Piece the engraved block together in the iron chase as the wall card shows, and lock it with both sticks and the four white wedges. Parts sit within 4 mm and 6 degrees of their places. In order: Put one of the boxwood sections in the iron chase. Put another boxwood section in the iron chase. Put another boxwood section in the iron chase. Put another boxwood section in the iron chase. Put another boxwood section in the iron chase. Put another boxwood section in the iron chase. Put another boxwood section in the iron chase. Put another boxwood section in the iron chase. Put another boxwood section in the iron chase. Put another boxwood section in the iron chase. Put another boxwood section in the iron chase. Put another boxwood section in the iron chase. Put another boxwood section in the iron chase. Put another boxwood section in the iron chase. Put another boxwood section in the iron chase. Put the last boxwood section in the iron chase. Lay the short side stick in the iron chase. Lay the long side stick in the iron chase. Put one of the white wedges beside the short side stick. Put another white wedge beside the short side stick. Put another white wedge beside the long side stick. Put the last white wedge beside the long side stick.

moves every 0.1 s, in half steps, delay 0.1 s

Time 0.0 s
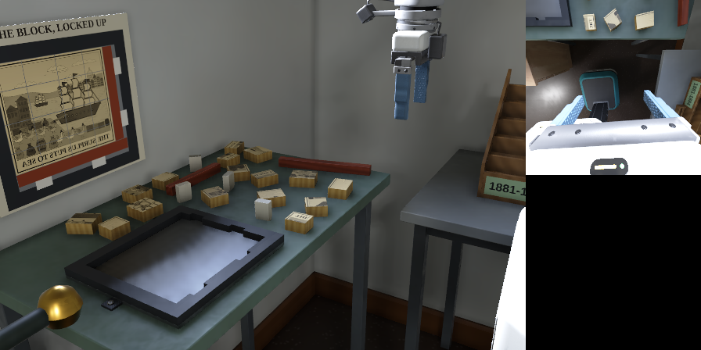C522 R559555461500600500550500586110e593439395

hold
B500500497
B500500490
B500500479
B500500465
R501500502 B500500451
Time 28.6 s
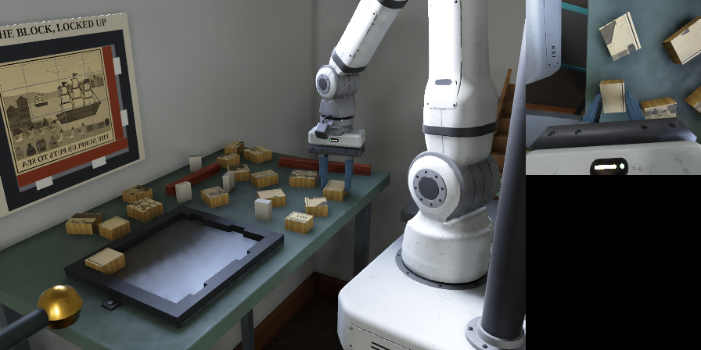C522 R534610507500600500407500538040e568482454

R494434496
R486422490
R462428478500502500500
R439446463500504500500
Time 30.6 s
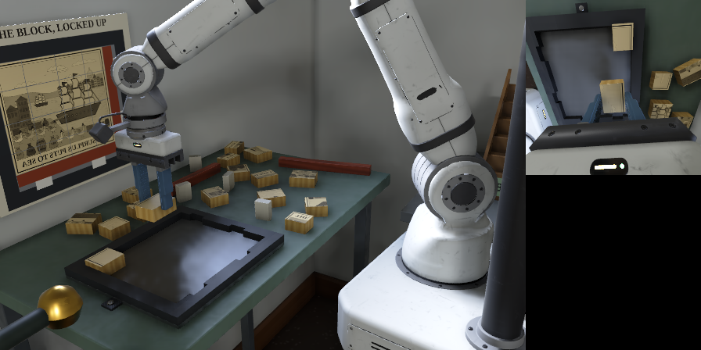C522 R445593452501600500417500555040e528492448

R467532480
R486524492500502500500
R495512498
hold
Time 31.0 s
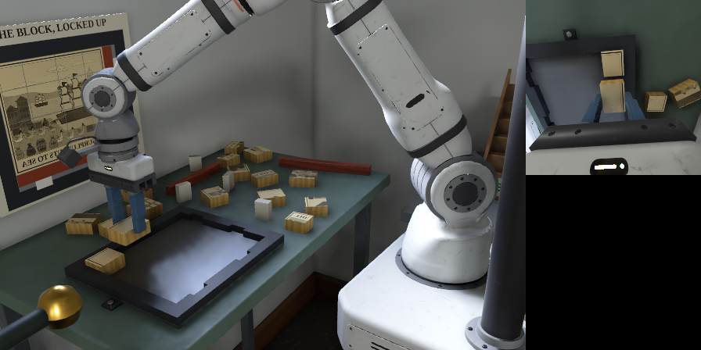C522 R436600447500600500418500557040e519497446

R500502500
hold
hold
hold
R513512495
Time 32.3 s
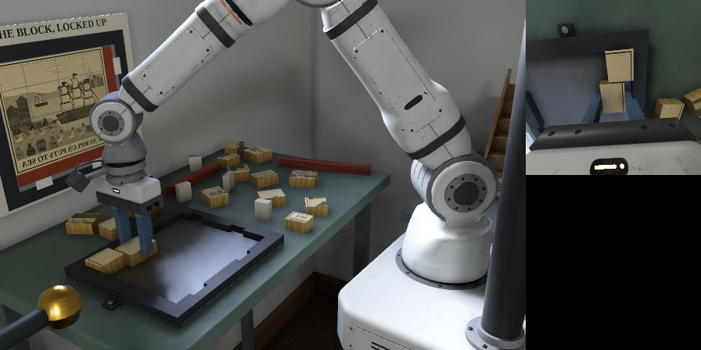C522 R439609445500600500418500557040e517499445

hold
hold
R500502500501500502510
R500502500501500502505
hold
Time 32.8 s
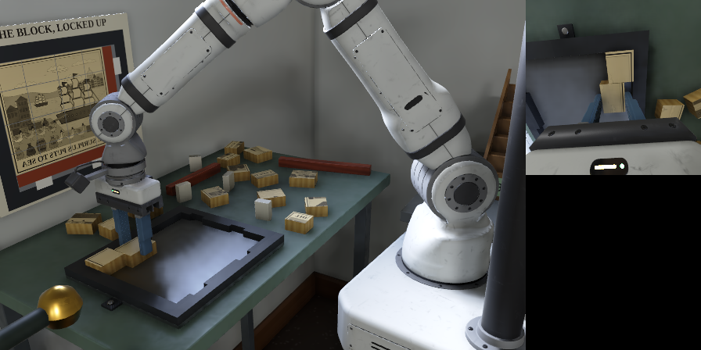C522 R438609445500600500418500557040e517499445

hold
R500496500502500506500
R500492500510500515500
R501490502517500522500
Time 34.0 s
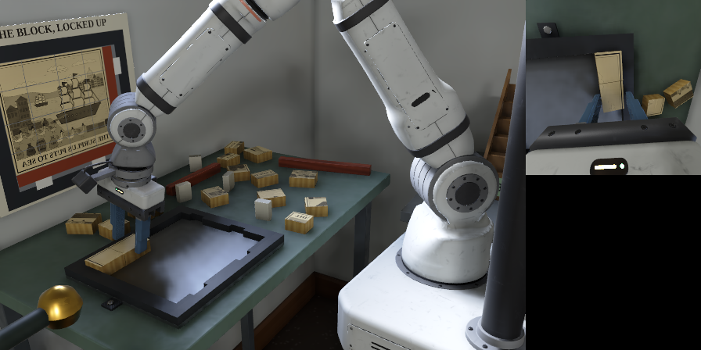C522 R435607448482598512420479556045e522496443

R498500501
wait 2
R500498500500500500509
R504494499
R504484499
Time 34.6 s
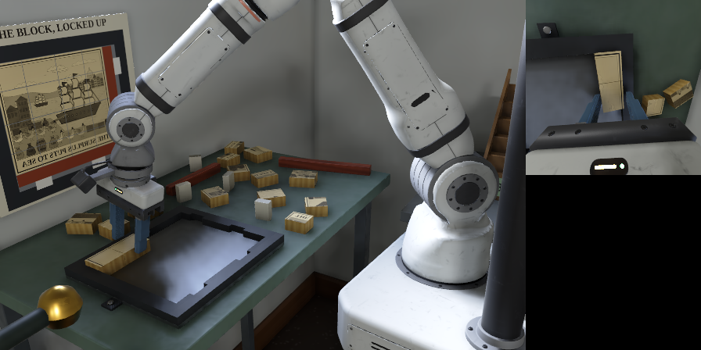C522 R435607448483598512420479556045e521496443

R507474502500502500500
R518464515498506501500
R537456531496512500500
R562460552492522496500
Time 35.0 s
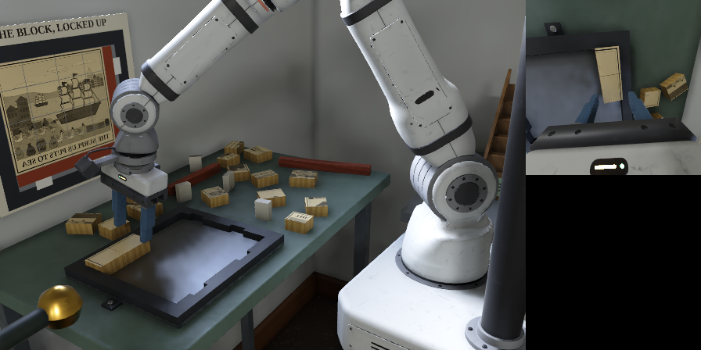C522 R438601450483598512422479559055e525493444

R583470567492528495500
R595484578492532495500
R600494580490534495500
R603500581491534493500
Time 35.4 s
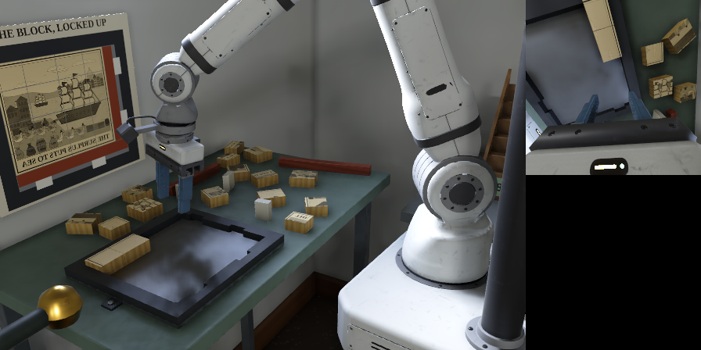C522 R456595464488599508435486575055e539487449

R604502583491534493500
R602502584493536492500
R602504584493536492500
R600508580495534491500
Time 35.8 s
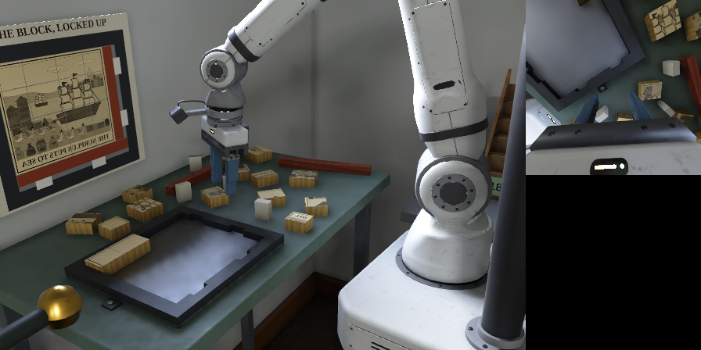C522 R478596482494600503457494590055e552484453

R593510576495530491500
R574514562495524493500
R554514546498518494500
R531512525500512496500
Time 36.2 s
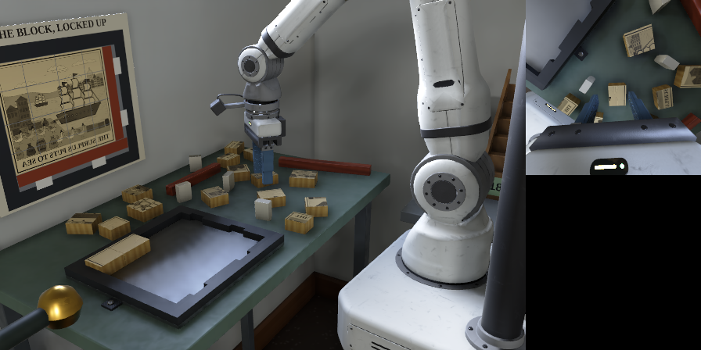C522 R496598497498600500476500597055e558483455

R512508510
R503506503
R501504502
hold
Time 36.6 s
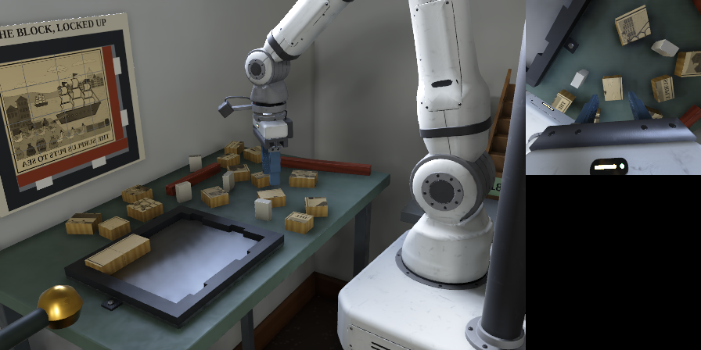C522 R499600499500600500479500598055e558483456

hold
hold
R500514500
R500526500
R499534498
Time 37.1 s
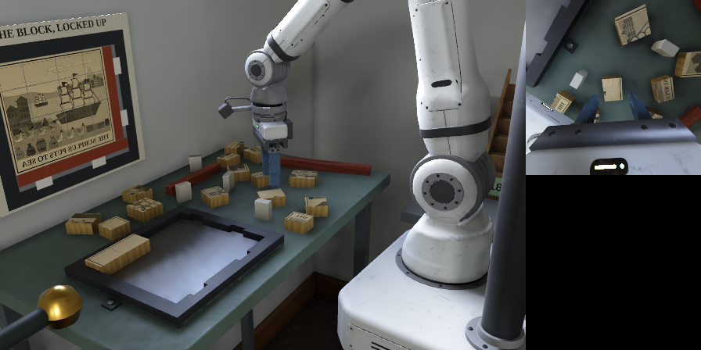C522 R499601499500600500479500598055e558483457

R499536498
R500532500
R500524500
R500512500
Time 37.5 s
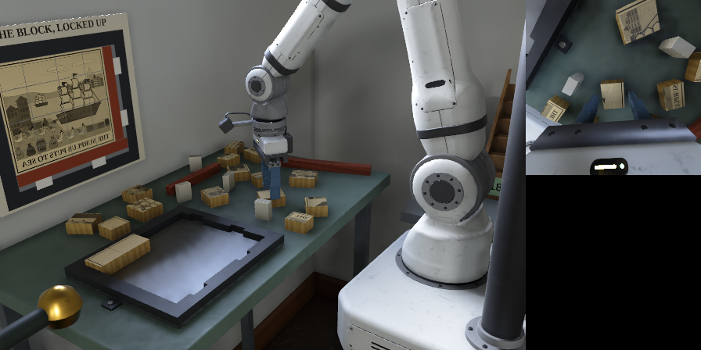C522 R499608499500600500479500598055e553484460

hold
hold
R502500499500500500476
hold
hold
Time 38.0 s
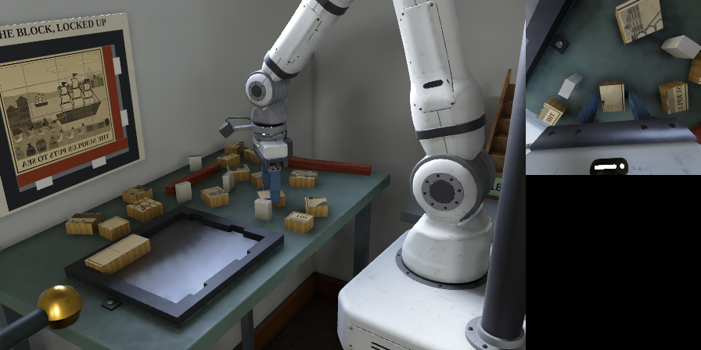C522 R499610499500600500479500598054e552485461

hold
hold
hold
R500496500
R500482500
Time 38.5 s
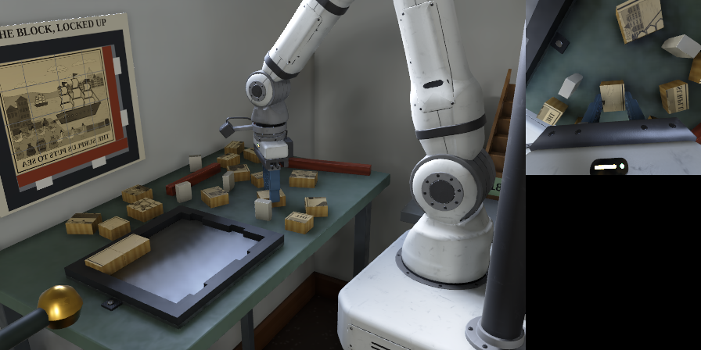C522 R499610499500600500479500598040e552485461

R497464499
R494442496
R488430490500496500500
R469436475500486500500
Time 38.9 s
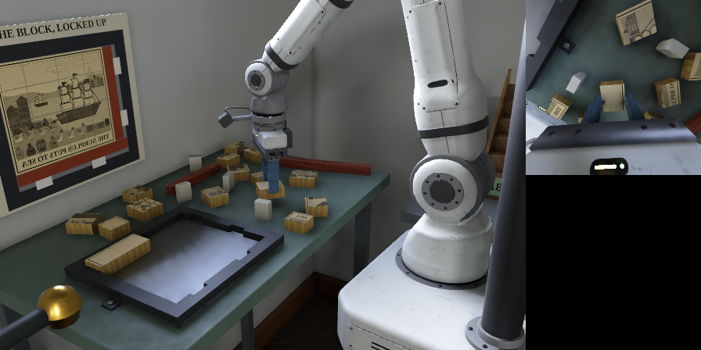C522 R498603499500600500479500598040e556483458

R447452462500478500500
R425476447500470500500
R412492435498464501500
R403500429498462501500
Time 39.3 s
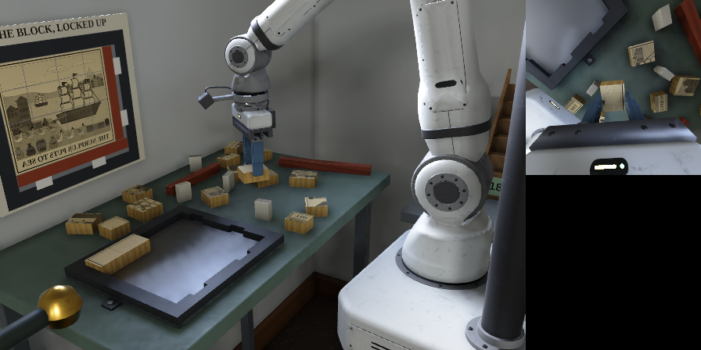C522 R488592491500600501465499594040e557483454

R403502429498462501500
R403504427498460501500
R403506427498460501500
R403514429501462502500
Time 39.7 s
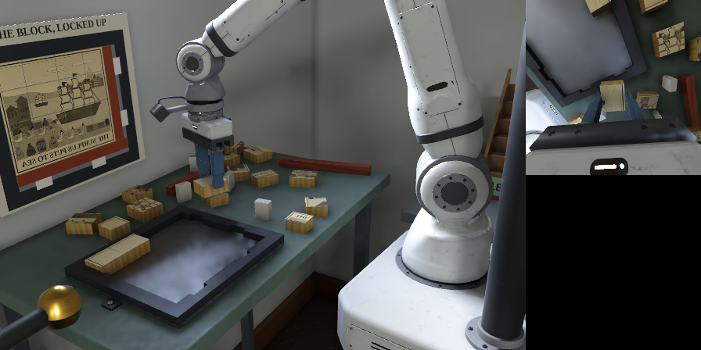C522 R467593475500600500440500580040e544486454

R410522435501466502500
R427526448498472501500
R447528462498478501500
R471524479499488503500
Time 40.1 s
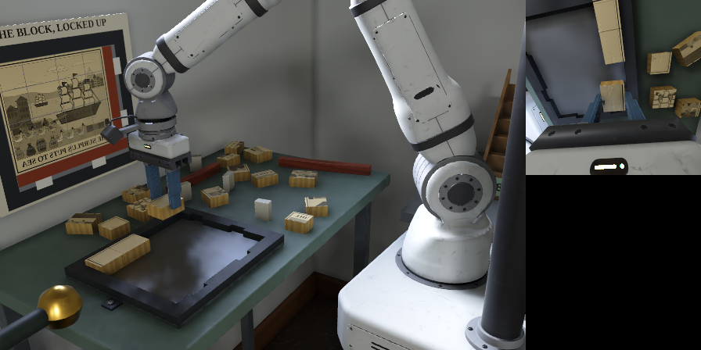C522 R448597462501600500422500562040e529492451

R488516492501496502500
R497508499
R500504500
hold
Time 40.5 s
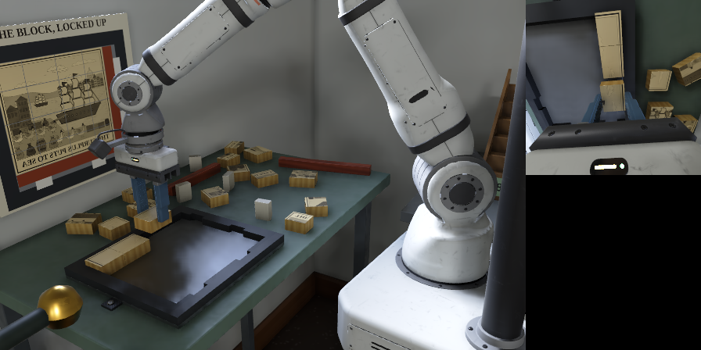C522 R444600459500600500418500558040e525494450

hold
R500500500
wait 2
R511512494500498500500
R519524489
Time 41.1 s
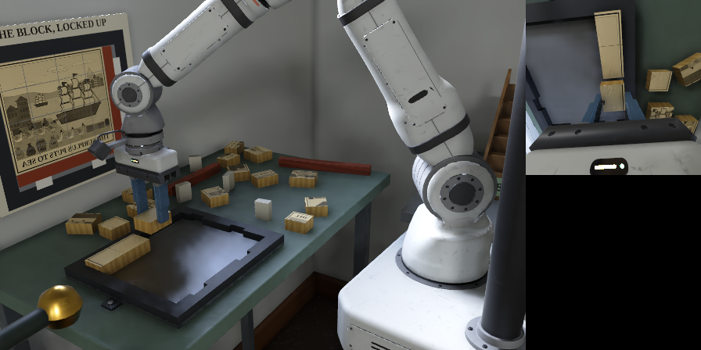C522 R444601459500600500418500558040e524494450

R515528490
R504526494
R499522496
R497514497
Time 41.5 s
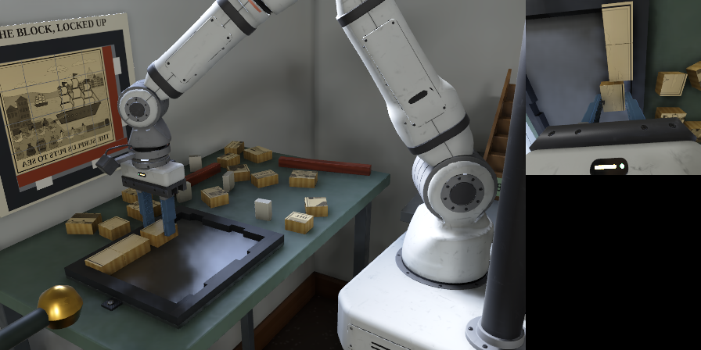C522 R447607457500600500418500557040e524494450

R497508497
hold
R499502498
hold
hold
R500500500
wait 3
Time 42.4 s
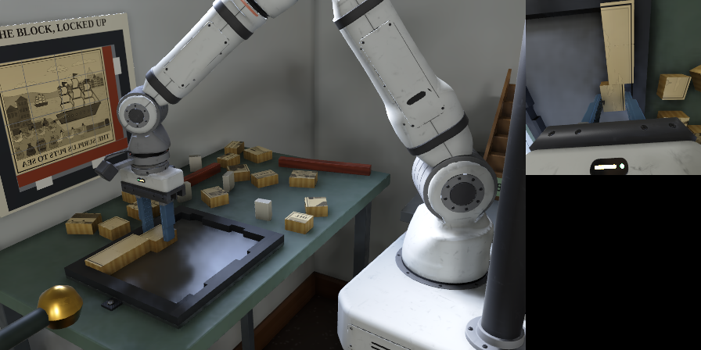C522 R446609457500600500418500557040e522495450

R500500500500500500510
R500500500500500500506
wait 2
R500498500503500503500
R500494500509500514500
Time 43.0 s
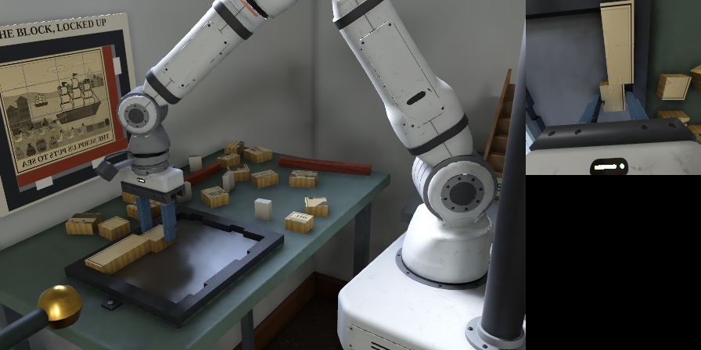C522 R446609457500600500418500557046e522495450

R500492500515500522500
R498492501515500524500
R493494503513500519500
R488498507
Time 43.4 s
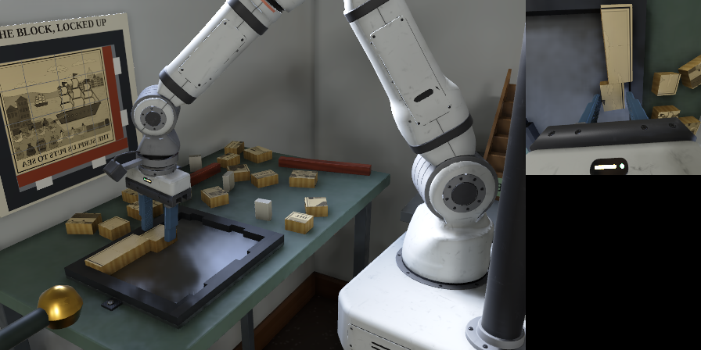C522 R446607457487599509419484556046e528492447

R485498510501500504500
R486500509
R492500507
R495500504
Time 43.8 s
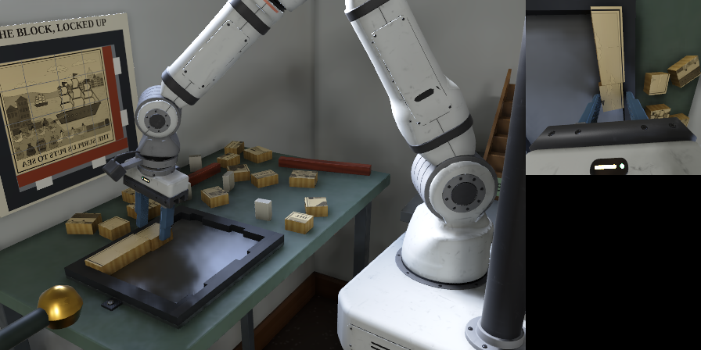C522 R443607458482598512420479556046e528492447

R497500503
hold
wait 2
R502498499500500500509
R503494497
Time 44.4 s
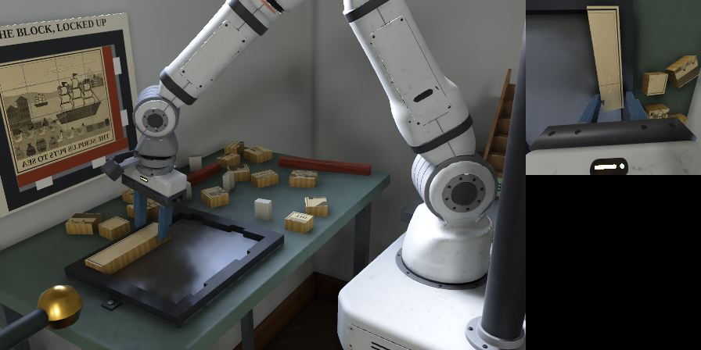C522 R443607459482598512420479556046e527493448

R501486497
R496478501499500498500
R479470512496502495500
R460466524492504490500
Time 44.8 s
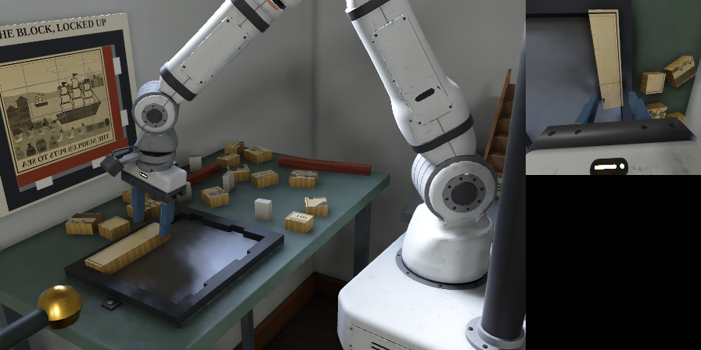C522 R443604459483598512420479556055e528492448

R439474536488506485500
R425484545487508483500
R428496542489508483500
R444502534491506486500
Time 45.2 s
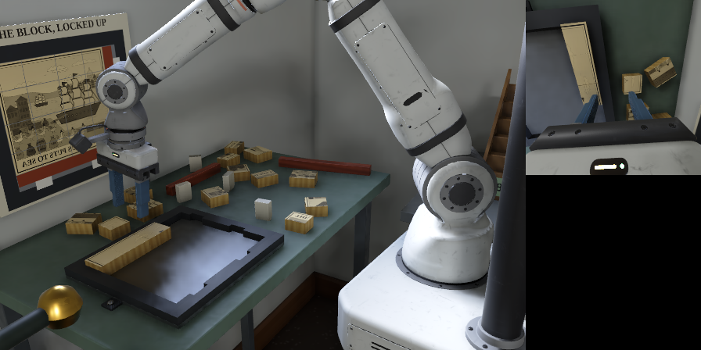C522 R431599466493600505421491561055e518498452

R466504519
R485504510497502497500
hold
R500502500500500500500
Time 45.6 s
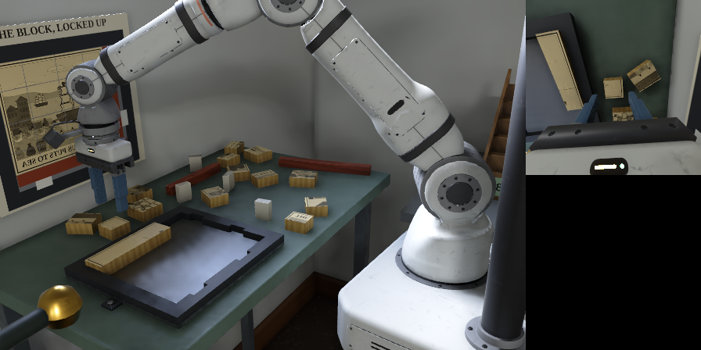C522 R422600471500600500422500563055e508506456

R502502499
hold
hold
hold
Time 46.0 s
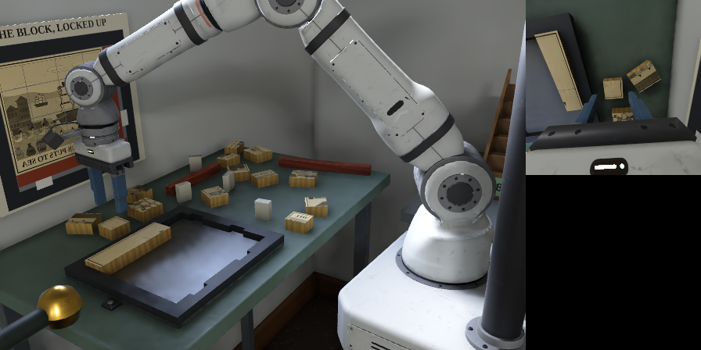C522 R422600471500600500422500563055e508506456

R500512500
R500526500
R500536500
R499536498
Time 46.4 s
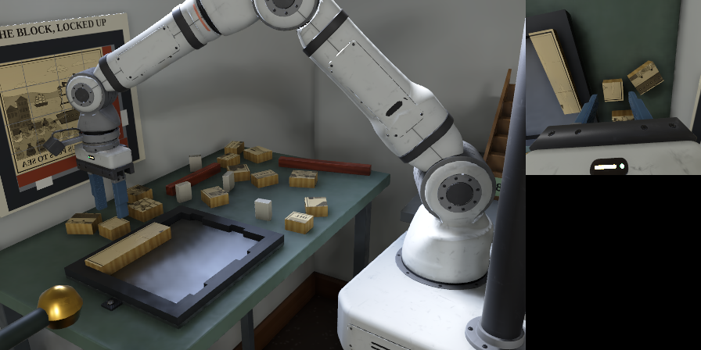C522 R422604471500600500422500563055e507507456

R499532498
R500524500
hold
R500504500
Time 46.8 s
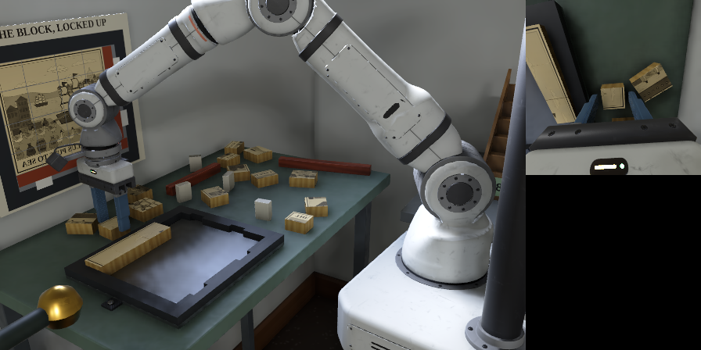C522 R422610471500600500422500563055e505509457

R500500500
hold
R500498500500500500476
hold
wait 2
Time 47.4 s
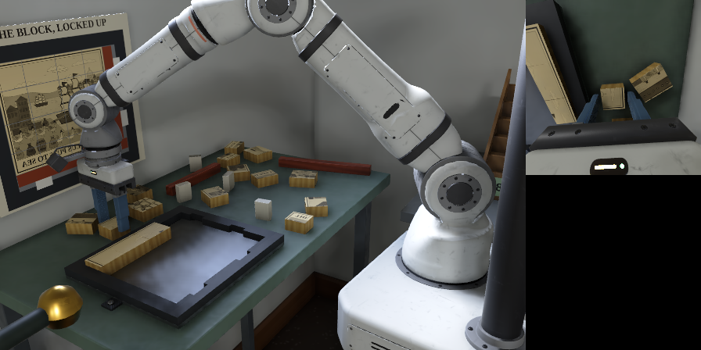C522 R422610471500600500422500563047e505509457

hold
hold
R500498500
R500484500
R502468499
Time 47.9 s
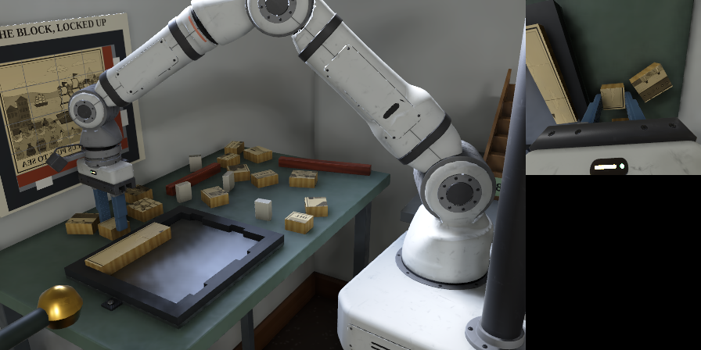C522 R422610471500600500422500563040e505509457

R508448499
R519438499500498500500
R544444497500496500500
R569460496500494500500
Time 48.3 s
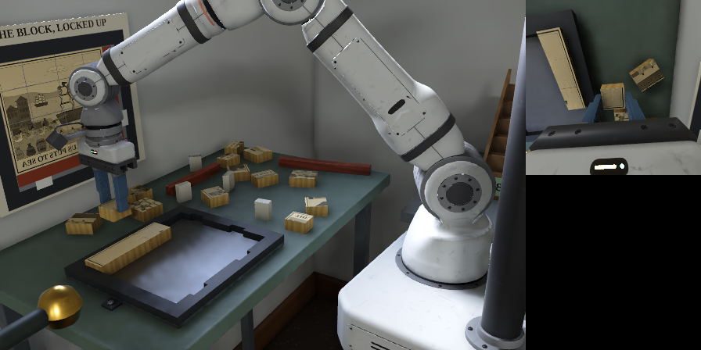C522 R425599471500600500422500562040e509505456

R590484494500494500500
R600506493500494500500
R587518493499494498500
R566522495
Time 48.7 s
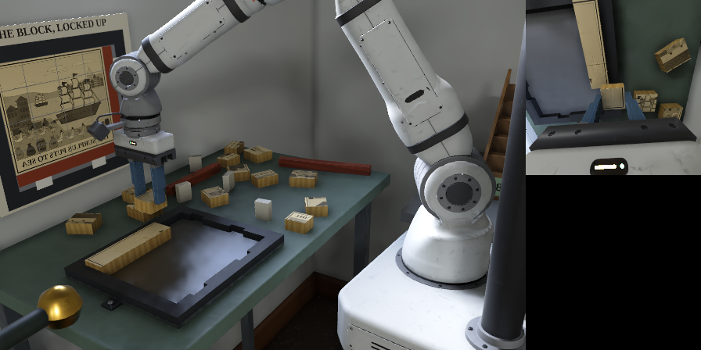C522 R444597469499600500419499559040e524495454

R538520499499498498500
R517514500
R504506500
R500504500
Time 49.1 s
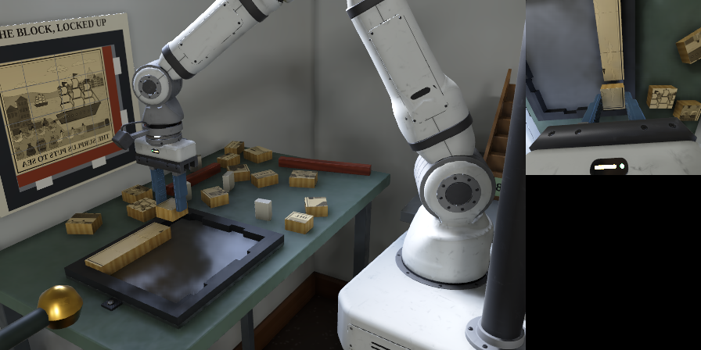C522 R451600469500600499418500557040e529492454

hold
hold
hold
R500510500
R498522501
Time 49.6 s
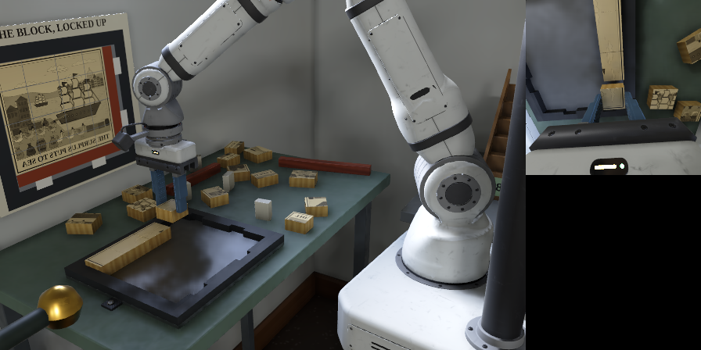C522 R451601469500600499418500557040e529492454

R497530499
R497528499
R496520500501500502500
R494512500
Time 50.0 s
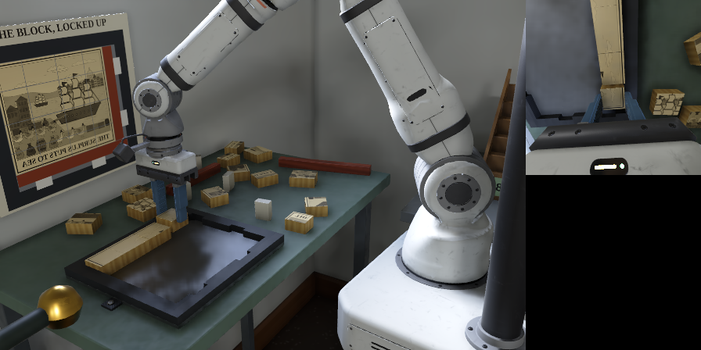C522 R451606469500600499418501557040e526494454

R495508498
R495506498
hold
hold
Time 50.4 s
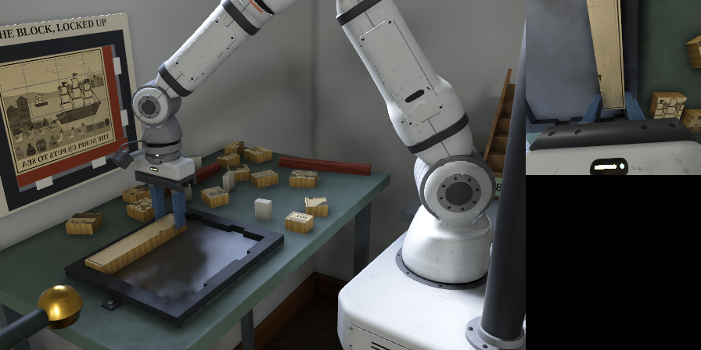C522 R450608468500600500418500558040e524495454

R500500500500500500500
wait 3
R500500500500500500510
R500500500500500500509
hold
hold
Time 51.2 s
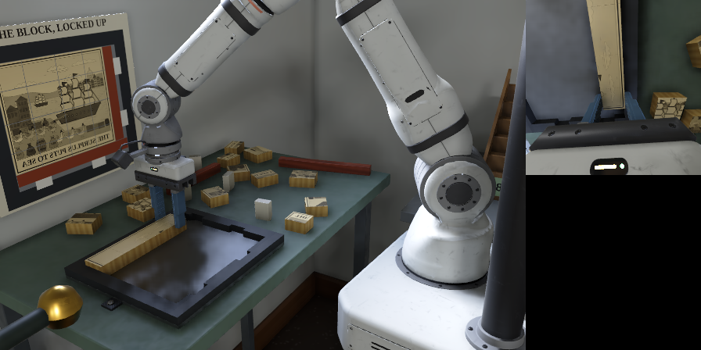C522 R450608468500600500418500558041e524494454

hold
hold
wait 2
R498488501500500500513
R499474503500498500500
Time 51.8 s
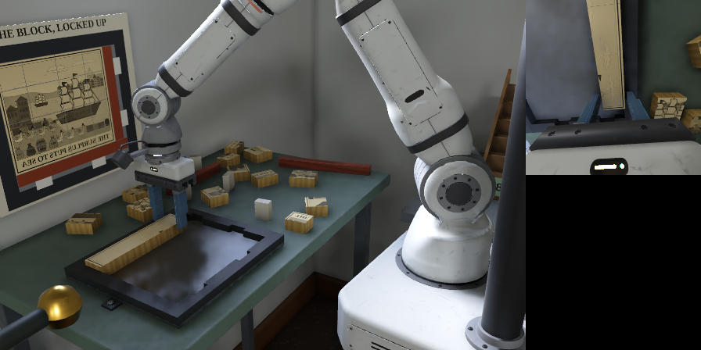C522 R450608468500600500418500558049e524495454

R504458511500496500500
R511450524500492500500
R521454550500484500500
R532466575500474500500
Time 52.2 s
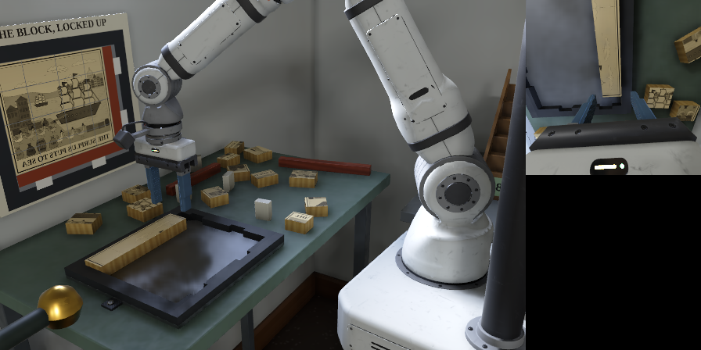C522 R451599472500600500416500553062e528492455

R543482599500466500500
R551494613500462500500
R553500619500462500500
R554500621502460499500
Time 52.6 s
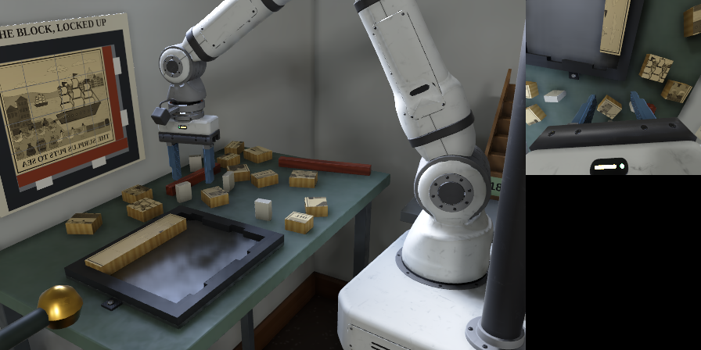C522 R461596494500600499405500531062e535490461

R554502621502460499500
R552504622502460499500
R550506618502460499500
R547510608502464499500
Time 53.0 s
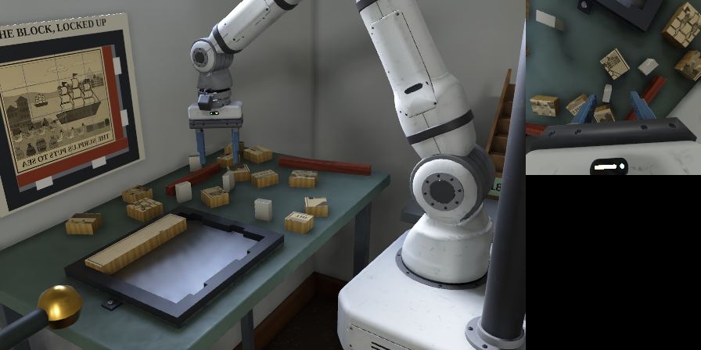C522 R472596520500600500400500501062e537491470

R537512589500472500500
R526514565500478500500
R515510535502486499500
R507508514
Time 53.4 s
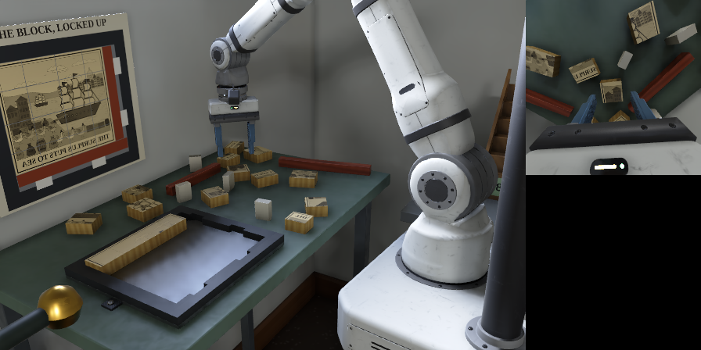C522 R480599537500600499402500482062e538494480

hold
R500504500
hold
hold
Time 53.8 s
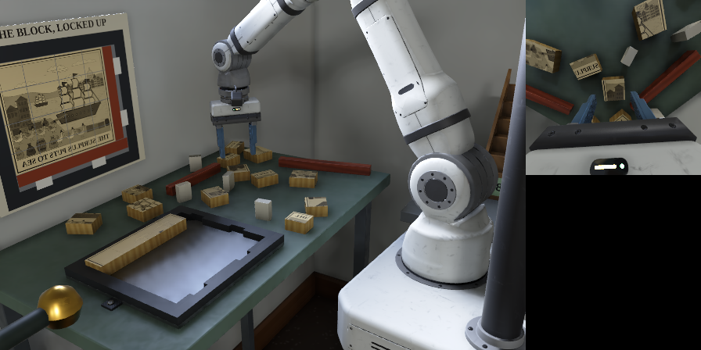C522 R480600538500600500402500481062e538495481

R500500500
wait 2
R500512500
R498526501
R499534503
R499534503
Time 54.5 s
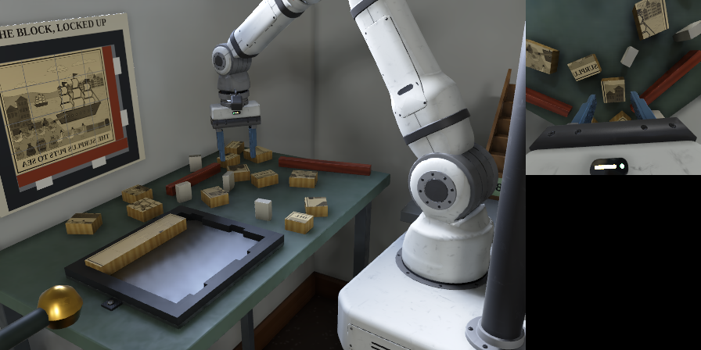C522 R480603538500600500402500481062e537495482

R500530500501500502500
R500524500
R500512500
hold
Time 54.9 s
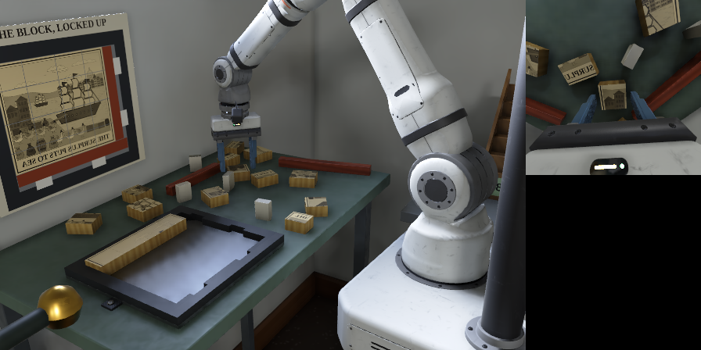C522 R480609538500600500402500481062e535497484

hold
hold
R500500500500500500476
hold
hold
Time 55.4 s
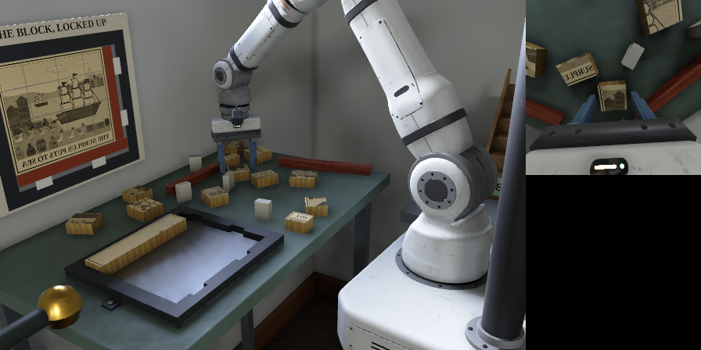C522 R480610538499600500402500481062e534497484

hold
hold
hold
R500488500
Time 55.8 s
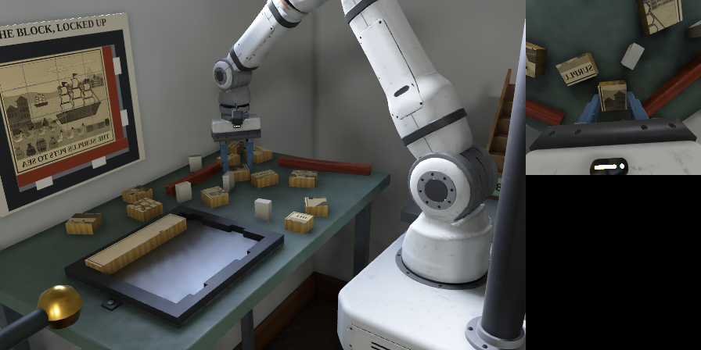C522 R480610538499600500402500481047e534497484

R500470500
R500446496500502500500
R498424488500506500500
R490422472500518500500
